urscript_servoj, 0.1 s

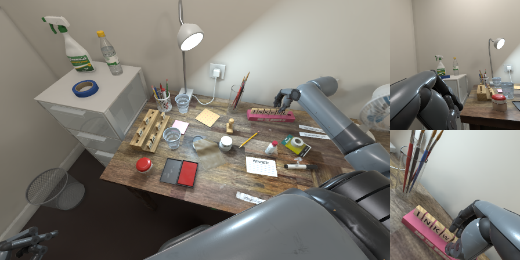R joints -13 59 15 95 54 -56 15, 481 -618 106, 2 4 -100, 94 -34 1, 20, tips 17 28 124, 25 65 125, 6 65 125, -13 40 66. L joints -63 40 10 121 -26 40 87, 295 317 135, 42 -64 -64, -84 -1 -55, 0, tips 24 -44 81, 23 -47 124, 6 -44 75, -13 -40 67. Torso joints 638. Base. Head -22 52. Camera 119 -28 636, 57 -23 -79, -38 -93 0
servoj([-0.2253, 1.0271, 0.2641, 1.6497, 0.9377, -0.9772, 0.2570]) # right
rq_move(201) # right
set_thumb([0.017, 0.028, 0.124]) # right
set_index([0.025, 0.065, 0.125]) # right
set_middle([0.006, 0.065, 0.125]) # right
set_ring([-0.013, 0.040, 0.066]) # right
servoj([-1.1068, 0.6959, 0.1784, 2.1081, -0.4461, 0.7001, 1.5251]) # left
rq_move(255) # left
set_thumb([0.024, -0.044, 0.081]) # left
set_index([0.023, -0.047, 0.124]) # left
set_middle([0.006, -0.044, 0.075]) # left
set_ring([-0.013, -0.040, 0.067]) # left
set_torso([0.638])
set_base([0.000, 0.000, 0.0000])
set_head([-0.3847, 0.9065])

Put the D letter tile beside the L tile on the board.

servoj([-0.2962, 0.9907, 0.2734, 1.8216, 0.8910, -0.9900, 0.3064]) # right
rq_move(200) # right
set_index([0.026, 0.065, 0.125]) # right
set_thumb([0.024, -0.044, 0.080]) # left
set_base([0.000, 0.000, -0.0002])
